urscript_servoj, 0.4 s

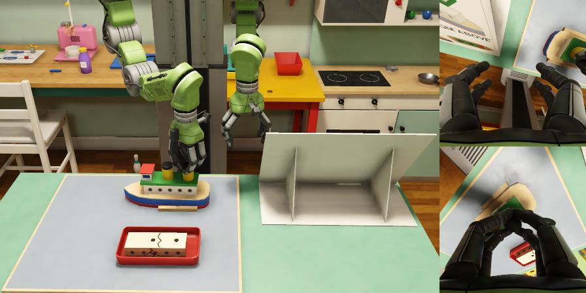R joints -32 -2 46 71 115 153 97, 447 32 904, 0 -1 -100, 63 77 0, 0, tips 19 -5 144, 18 5 145, -18 9 146, -18 -7 146. L joints -1 -48 87 77 112 158 -143, 381 193 956, 0 0 -100, 25 -97 0, 79, tips 18 47 147, 18 -47 147, -18 -47 147, -18 47 147. Torso joints 738. Base. Camera 1451 143 1585, -85 -2 -52, -2 100 0
servoj([-0.5634, -0.0268, 0.7992, 1.2322, 2.0091, 2.6736, 1.6901]) # right
rq_move(255) # right
set_thumb([0.019, -0.005, 0.144]) # right
set_index([0.018, 0.005, 0.145]) # right
set_middle([-0.018, 0.009, 0.146]) # right
set_ring([-0.018, -0.007, 0.146]) # right
servoj([-0.0180, -0.8406, 1.5271, 1.3473, 1.9465, 2.7530, -2.4983]) # left
rq_move(96) # left
set_thumb([0.018, 0.047, 0.147]) # left
set_index([0.018, -0.047, 0.147]) # left
set_middle([-0.018, -0.047, 0.147]) # left
set_ring([-0.018, 0.047, 0.147]) # left
set_torso([0.738])
set_base([0.000, 0.000, 0.0000])

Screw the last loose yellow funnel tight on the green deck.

servoj([-0.5615, -0.0196, 0.7950, 1.2354, 1.9887, 2.7001, 1.7509]) # right
set_thumb([0.018, -0.003, 0.142]) # right
set_index([0.018, -0.001, 0.140]) # right
set_middle([-0.018, -0.001, 0.141]) # right
set_ring([-0.018, 0.001, 0.141]) # right
servoj([-0.0183, -0.8405, 1.5257, 1.3489, 1.9470, 2.7523, -2.4974]) # left
rq_move(95) # left
set_middle([-0.018, -0.048, 0.147]) # left
